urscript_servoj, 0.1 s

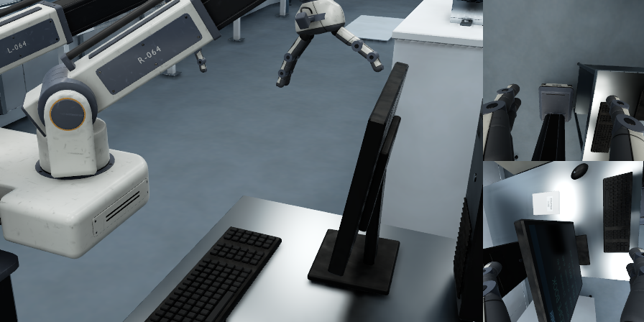R joints 54 120 98 -16 -111 -147, 285 -598 469, -12 -27 -95, 4 96 -28, 126, tips 0 -95 131, 12 96 133, -12 96 133. L joints -24 104 226 0 -104 114, 623 -84 354, 0 0 -100, 0 -100 0, 126, tips 0 75 145, 12 -74 147, -12 -74 147. Torso joints 691. Camera -854 -910 820, 84 36 -41, 40 -92 1
servoj([0.9387, 2.1013, 0.098, -0.2815, -1.9317, -2.5733]) # right
rq_move(0) # right
set_thumb([0.000, -0.095, 0.131]) # right
set_index([0.012, 0.096, 0.133]) # right
set_middle([-0.012, 0.096, 0.133]) # right
servoj([-0.4168, 1.8182, 0.226, -0.0014, -1.8192, 1.9874]) # left
rq_move(0) # left
set_thumb([0.000, 0.075, 0.145]) # left
set_index([0.012, -0.074, 0.147]) # left
set_middle([-0.012, -0.074, 0.147]) # left
set_torso([0.691])

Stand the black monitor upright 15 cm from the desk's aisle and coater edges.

servoj([0.7956, 2.0605, 0.079, -0.3408, -1.9678, -2.4454]) # right
set_thumb([0.000, -0.097, 0.130]) # right
set_index([0.012, 0.096, 0.132]) # right
set_middle([-0.012, 0.096, 0.132]) # right
